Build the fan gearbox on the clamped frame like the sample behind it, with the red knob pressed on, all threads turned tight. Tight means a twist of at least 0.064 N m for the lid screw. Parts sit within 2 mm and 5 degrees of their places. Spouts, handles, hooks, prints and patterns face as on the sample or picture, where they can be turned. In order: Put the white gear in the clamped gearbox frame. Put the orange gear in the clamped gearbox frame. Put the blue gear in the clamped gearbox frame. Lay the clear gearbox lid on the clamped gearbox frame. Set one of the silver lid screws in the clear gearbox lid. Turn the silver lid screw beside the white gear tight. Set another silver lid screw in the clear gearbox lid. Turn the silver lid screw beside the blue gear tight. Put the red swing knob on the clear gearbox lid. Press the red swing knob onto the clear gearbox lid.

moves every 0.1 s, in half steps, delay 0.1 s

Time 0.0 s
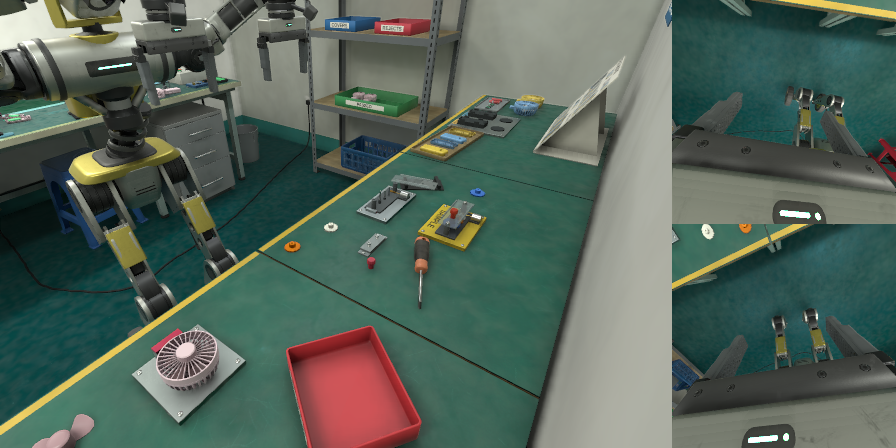C534 R430545428500600500432500427110e367502395 L470549494500600500432500427110e452500564

hold
B503500504
B509500515
B518500531
L502502501 B527501545
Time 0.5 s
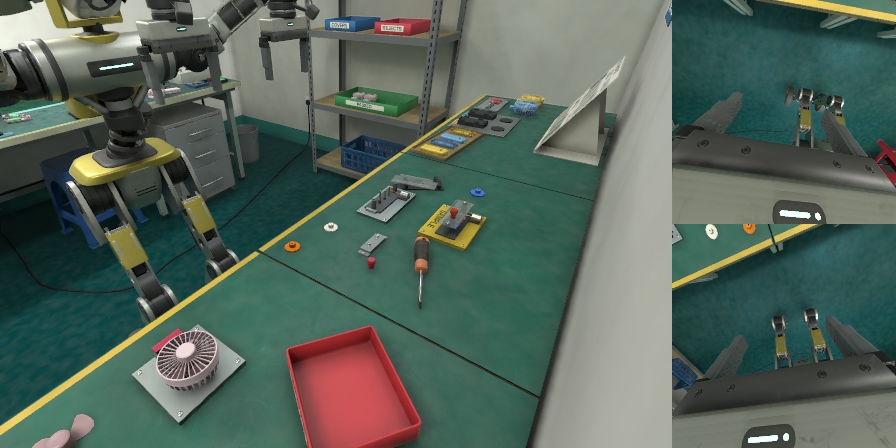C534 R435545429500600500435500424110e374502393 L473549497500600500435500424110e451500565

R503502502 B535502556
B540503564
L502500501 B543503570
L501500503 B543503571
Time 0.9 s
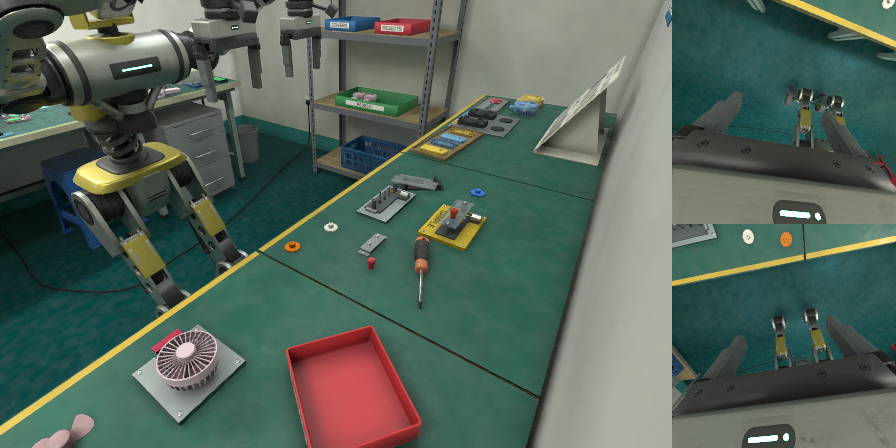C534 R463545437500600500453500412110e406502389 L485549512500600500453500412110e449501573

B542502569
B538502563
B533502555
B526502543
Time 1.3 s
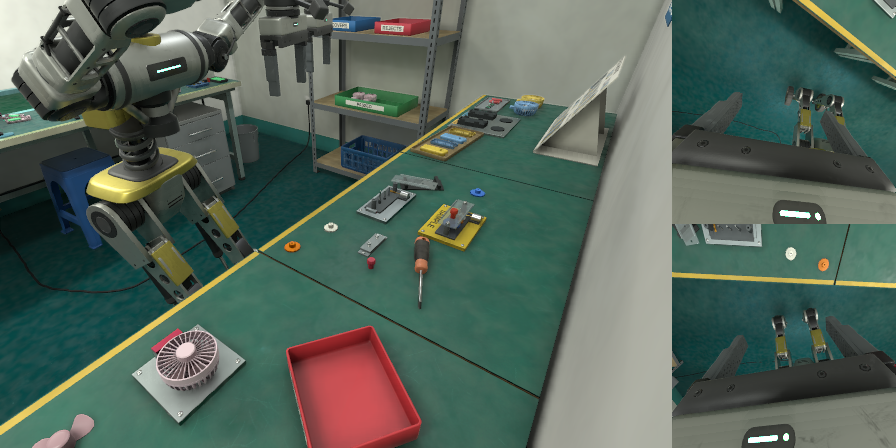C534 R484545448500600500470500405110e439502391 L492549526500600500470500405110e445501580

L498500499 B517501529
R498498499 L499500497 B508500514
R497498496 L499498497 B507500497
B517499479
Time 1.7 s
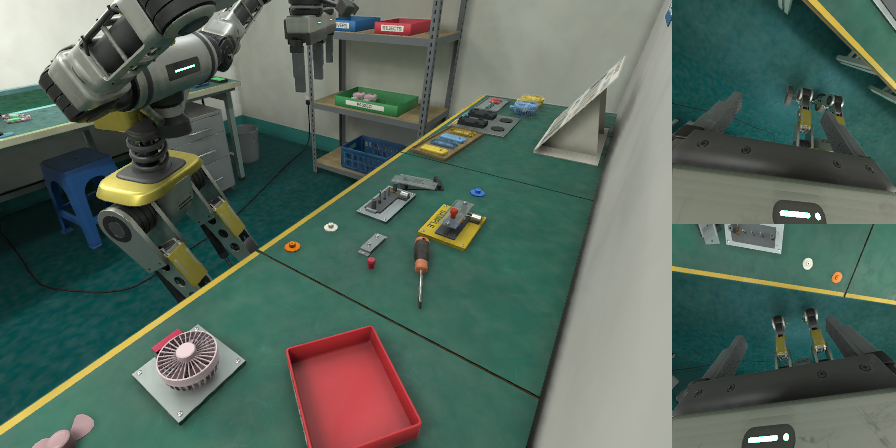C534 R489545451500600500473500404110e448502392 L494549528500600500473500404110e446501581

B532499463
L507502495 B545498450
L505502496 B554497441
R499500497 B557497438
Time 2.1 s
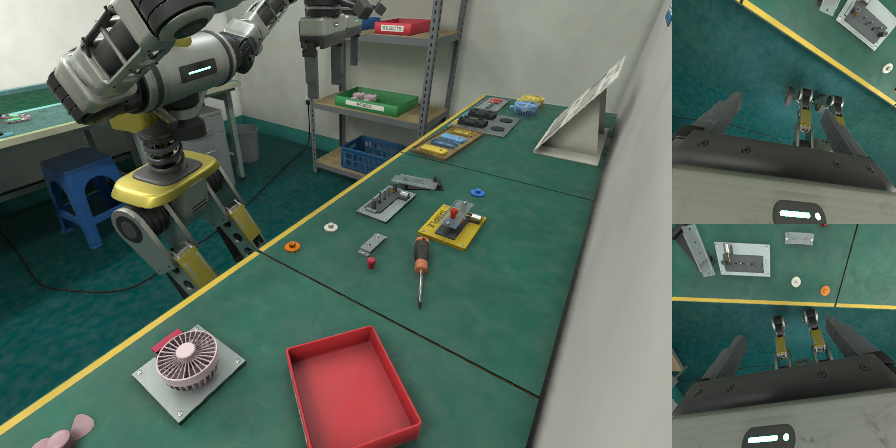C534 R502545431500600500460500408110e453502378 L518549507500600500460500408110e477500566

B554497440
B546498448
B535498460
B521499476
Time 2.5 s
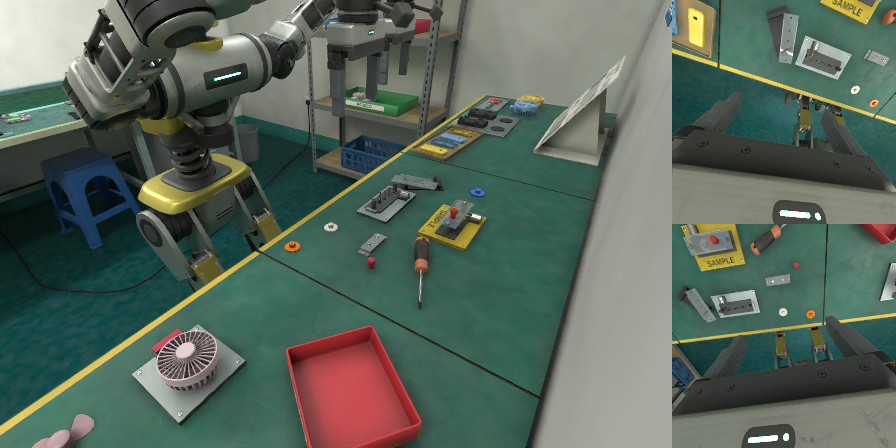C534 R513545406500600500446500416110e457502362 L541549478500600500446500416110e510500543

hold
R499498506 L496498507
hold
L500500500
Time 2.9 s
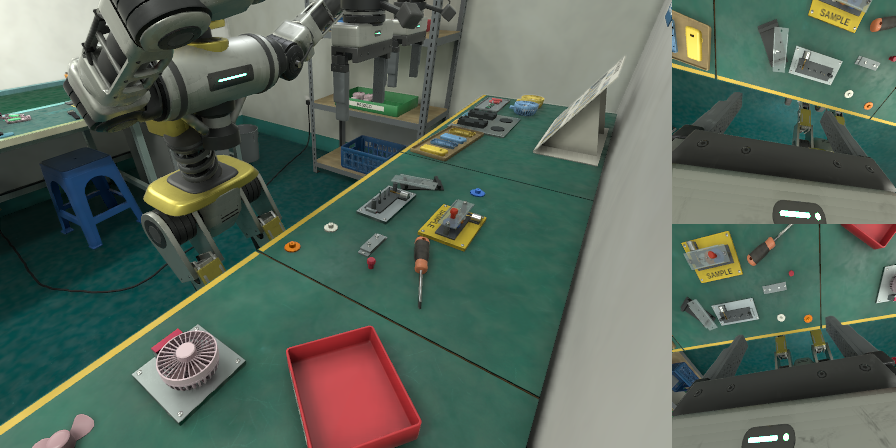C534 R513545404500600500445500417110e457502361 L542549476500600500445500417110e513501542

hold
hold
hold
hold
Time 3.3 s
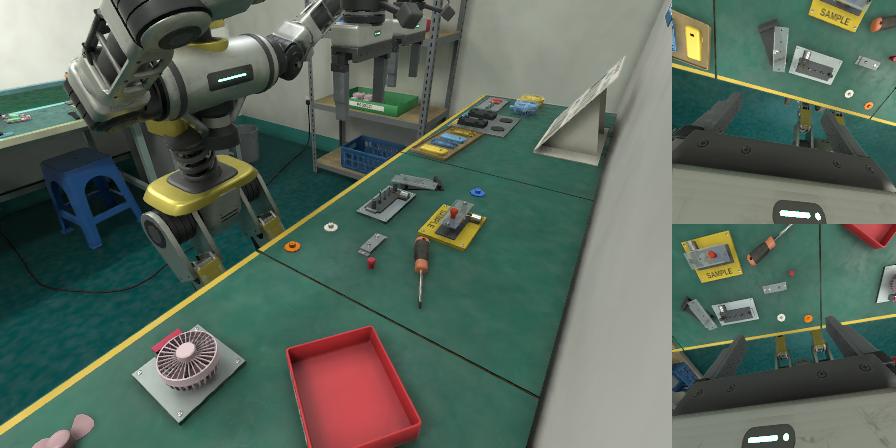C534 R513545404500600500445500417110e457502361 L542549476500600500445500417110e513500542

L503500499498500499500
L505502498497500498500
L508504498496500495500
L512506495492500493500e494502506
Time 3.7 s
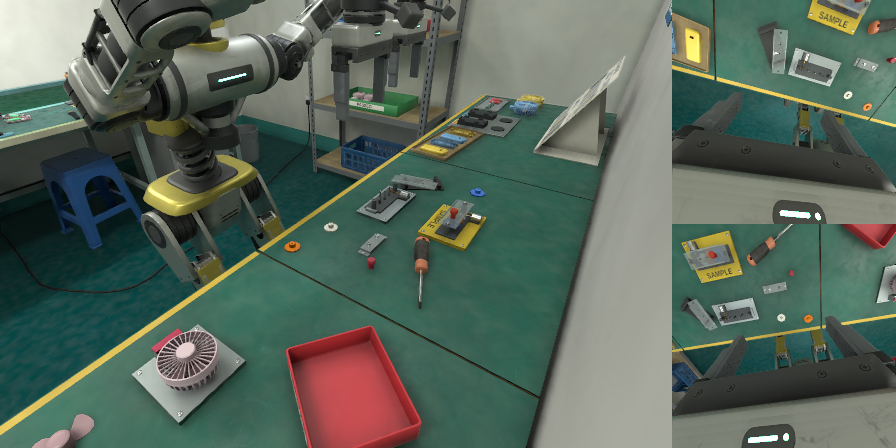C534 R514545404500600500445500417110e457502361 L544549476502600498445499417110e513501542

L514506492489500491500e492502509
L519506490487502490500e493506512
L525506489484502487500e492510514
L526506487483502486500e491512516
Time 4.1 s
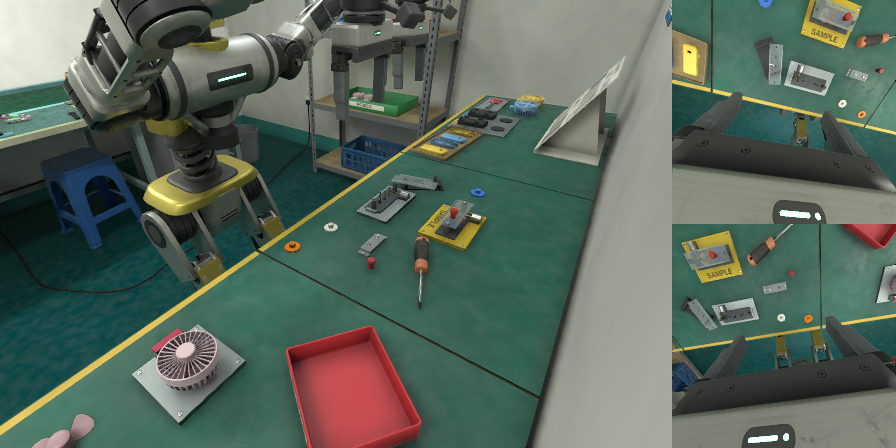C534 R514545404500600500445500417110e457502361 L548551474509599488444496417110e511503545

L528506483479502484500e490514517
L531504481478504481500e489516519
L532502479478504478500e489518519
L533498475474506476500e490524522
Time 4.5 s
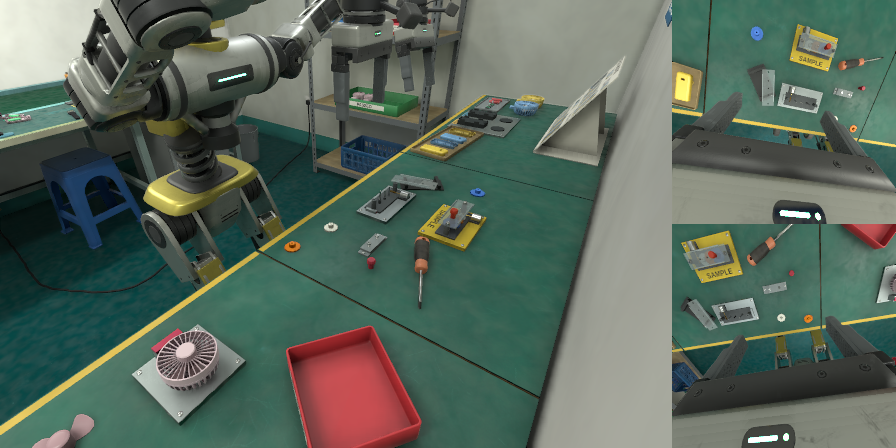C534 R514545404500600500444500417110e457502361 L555552470523593473441491420110e509506549

L533494473472508475500e490526522
L532490467471510474500e489526524
L528486463468512471500e491528520
L523480458466516470500e494538522
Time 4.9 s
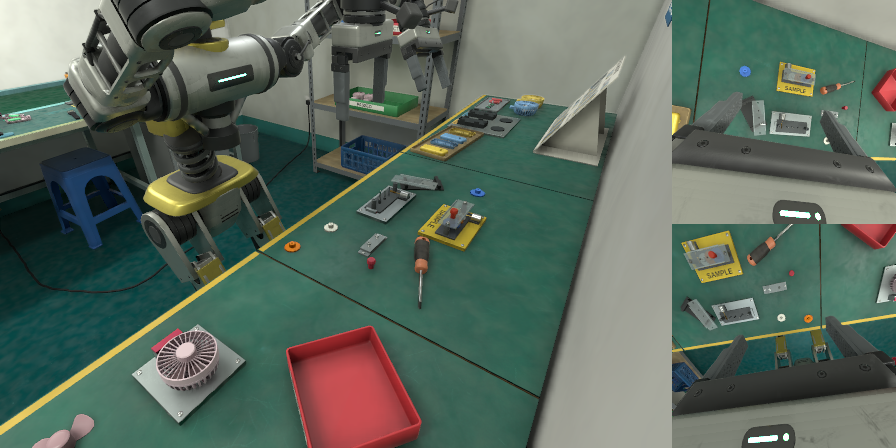C534 R514545404500600500445500417110e457502361 L561550463537579451433486427110e507512553

L516474454465518469500e496538519
L507466451464518466500e495536518
L496458445461522462500e499540513
L484450443459526463500
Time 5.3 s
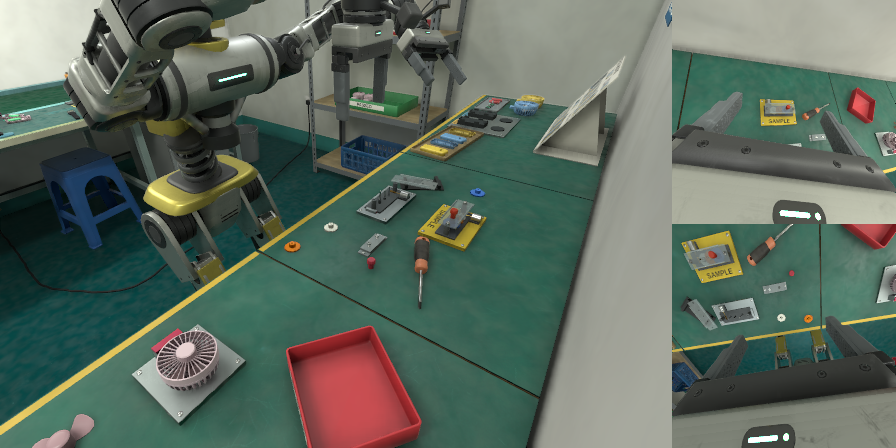C534 R514545404500600500445500417110e457502361 L563543452545551427419488442110e506520557

L474440444459528459500
L471420449461528444500e508540502
L478396462470526419500e514540496
L485386478478520400500e516538495
